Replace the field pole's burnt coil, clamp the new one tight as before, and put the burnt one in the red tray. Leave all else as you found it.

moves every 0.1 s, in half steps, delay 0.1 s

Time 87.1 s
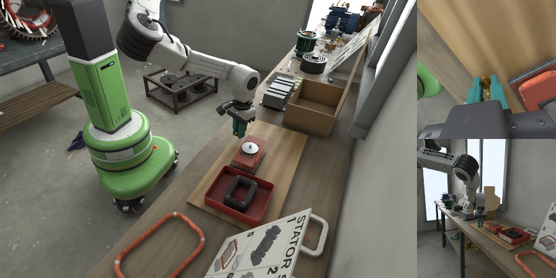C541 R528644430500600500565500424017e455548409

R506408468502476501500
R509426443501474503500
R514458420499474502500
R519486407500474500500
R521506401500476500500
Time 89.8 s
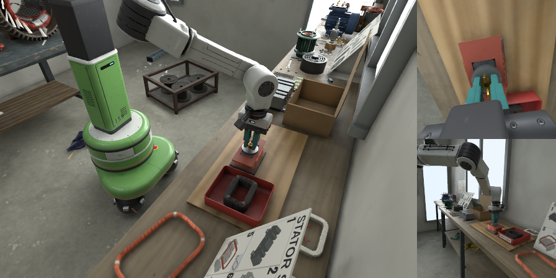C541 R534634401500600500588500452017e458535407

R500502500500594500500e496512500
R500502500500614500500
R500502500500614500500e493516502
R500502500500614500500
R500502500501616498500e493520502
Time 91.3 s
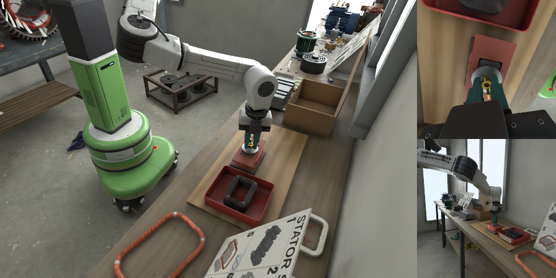C541 R534634402500600500402500519017e453550409

R499502497500538500500
hold
hold
R500498500500496500500
R500498500500476500500
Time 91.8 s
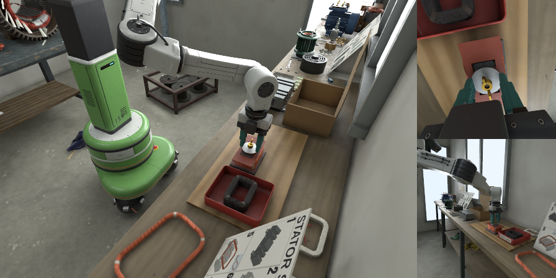C541 R534635401500600500412500548048e452552410

R500498500500452500500e501484496
R499500502500422500500
R499500502500400500500e507474494
R502498501500390500500
R500498500500386500500e510476495
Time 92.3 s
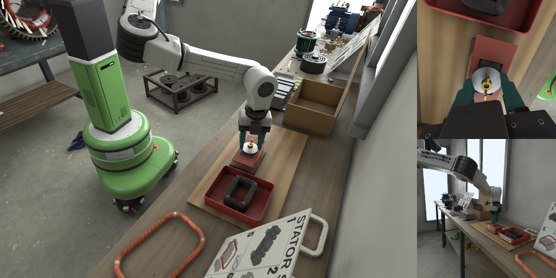C541 R534634401500600500400500497048e453548409

R500500500500386500500
R500500500500386500500e508476497
R500498500500386500500
R500498500500386500500e510478497
R500500500500388500500
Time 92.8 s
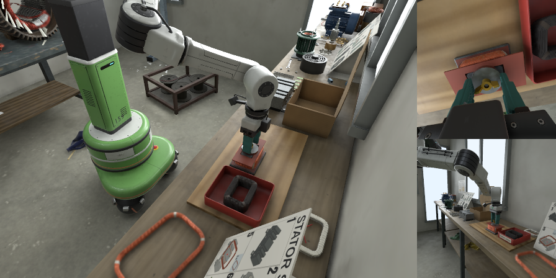C541 R534634401500600500453500412048e455542408

R500500500500388500460e511482498
R499500502500386500460
R500498500500386500460e507480498
R498500499499386502500
R500498500500394500500e509484499
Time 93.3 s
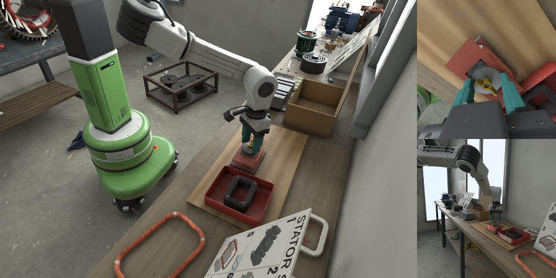C541 R534634401500600500553500415048e457537408

R500498500500434500462
R500500500500476500500
R500500500
R500500500500504500500
R500500500500524500500
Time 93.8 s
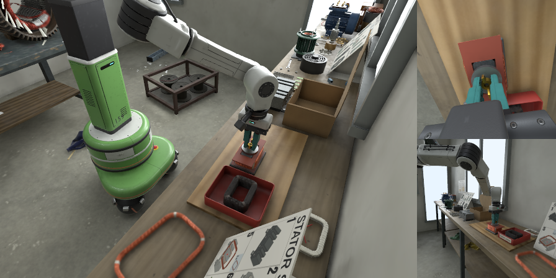C541 R534634401500600500588500452017e459535407

R500500500500548500500
R500500500500576500500e496508500
R500500500500598500500
R500500500500608500500e491512501
R500500500500610500500
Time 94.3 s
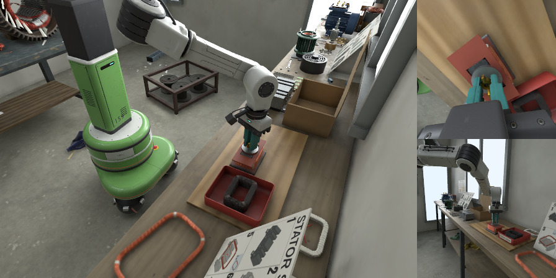C541 R534634401500600500551500414017e457537408

R500500500500610500500e493516502
R500500500500610500500
R501500498500610500500e495520502
R501500498498612499500
R501500498498612499500e490518503
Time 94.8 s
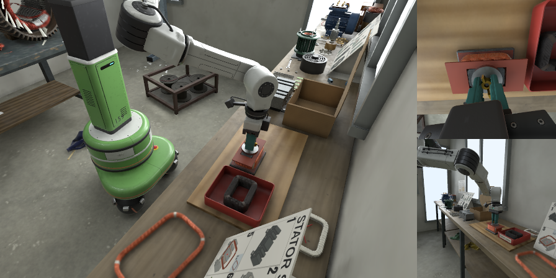C541 R534634401500600500455500411017e455542408

R501500498500610500500
R501500498500610500500e492520503
R501500498498610499500
R501500498498610499500e492524505
R499500497498604499531
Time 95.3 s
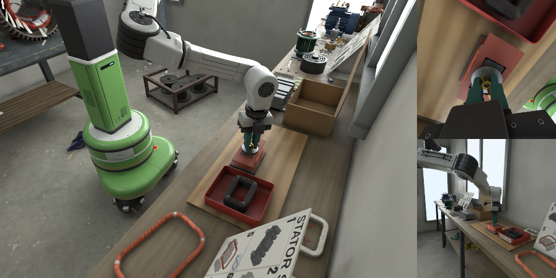C541 R534635402499600500400499492017e454548409

R499500497498576499500e494516504
R499500497500542500500
R499500497500518500500
hold
hold
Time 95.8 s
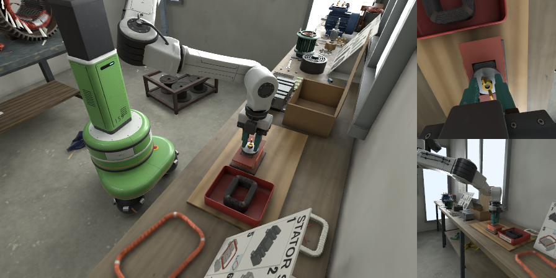C541 R534635401500600500413500549034e452552410

hold
hold
hold
R499498502500456500500
R499498502500412500500e502476494
R500498500500394500500
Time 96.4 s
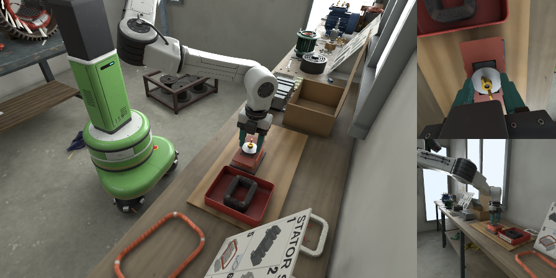C541 R534635401500600500407500538048e452551410

R501498498500394500500e508474495
R502500501500394500500
R500498500500394500500e510476495
R499500502500394500500
R500498500500394500500e508478497
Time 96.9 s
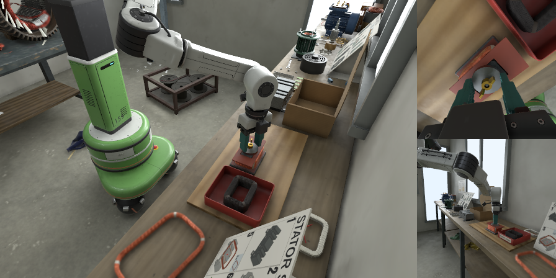C541 R534635401500600500417500444048e454545408

R499500502500394500500
R498498499500394500500e510478497
R500498500500394500500
R500498500500394500460
R500498500500394500460e507484498
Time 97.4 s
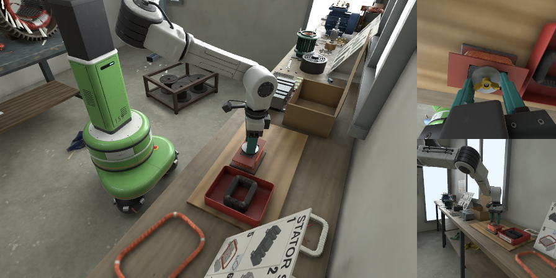C541 R534634401500600500500500400048e456539408

R500498500499394502460
R500498500499394502500e511482500
R500498500500400500460
R500500500500436500467
R499502502500476500500
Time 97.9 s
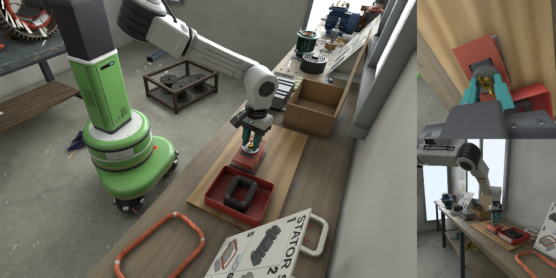C541 R534634401500600500577500436028e458535408

R500500500
R500500500500504500500
R500500500500524500500
R500500500500548500500e496502500
R500500500500576500500
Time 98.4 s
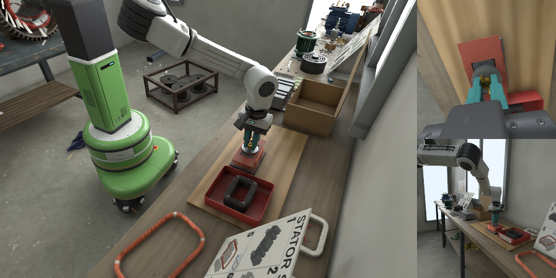C541 R534634401500600500584500446016e458536408

R500500500500598500500e496512500
R500500500500610500500
R500500500500610500500e491514501
R500500500499610497500
R500500500498610499500e493518502
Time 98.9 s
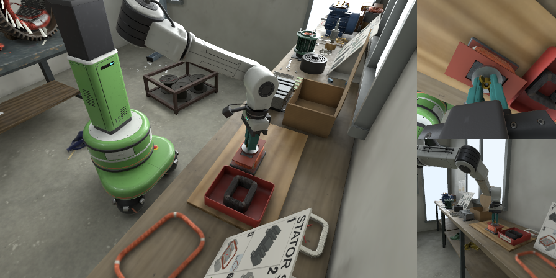C541 R534634401500600500513500401016e457539408

R501500498500610500500e495516502
R501500498500610500500
R501500498501612498500e490522503
R501500498501612498500
R501500498498610499500e492520503
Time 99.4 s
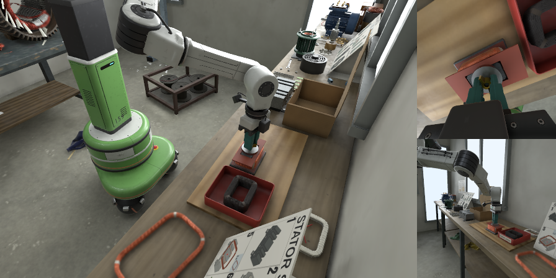C541 R534634401500600500423500436016e455544408

R501500498498610499500
R501500498500610500500e494520504
R499500497500604500532
R499500497498576499500
R499500497498542499500
